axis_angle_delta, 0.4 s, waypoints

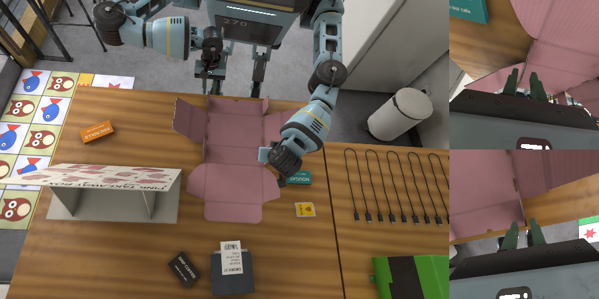R 368 -107 74, 21 2 -98, 11 -99 0, 25. L 582 149 70, -53 -5 -85, 10 -99 0, 25. Base. Camera 984 -17 889, -42 1 -91, -15 99 8

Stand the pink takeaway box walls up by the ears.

right position: 0.0 0.2 -2.2
left position: -0.2 0.2 -4.0; rotation: 0.23 0.87 -0.44 0.1
base: 0.0 0.0 0.0
